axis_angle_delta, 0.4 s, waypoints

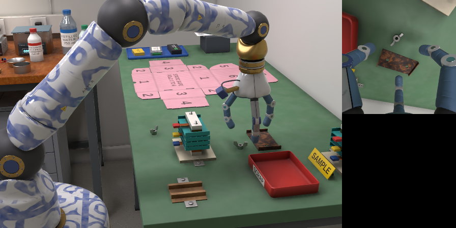R 595 148 899, 4 3 -100, 12 99 3, 89, tips 0 -57 147, 43 25 146, -45 26 147. Base. Camera 253 -830 1362, 13 91 -38, 99 -15 -2

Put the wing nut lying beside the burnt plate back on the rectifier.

position: -2.7 -1.7 -0.7; rotation: -0.06 0.05 1.00 40.2; gripper: 5.8; thumb: 0.0 1.4 0.0; index: -1.6 -0.9 0.0; middle: 1.6 -0.9 0.0
base: 0.0 0.0 0.0
